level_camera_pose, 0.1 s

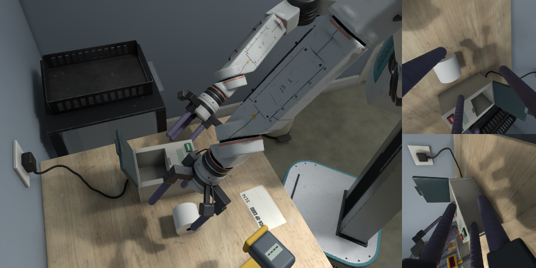R -39 740 606, -64 41 -64, -29 65 70, 50. L -22 700 380, -49 86 -12, -84 -51 -20, 116. Camera 1694, 4 76 65, 100 -5 0
R490685402436541436471565570050 L494675345451586488416449480116

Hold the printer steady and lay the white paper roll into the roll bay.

R491686402436543436471564571049 L494677344451586488416449479116
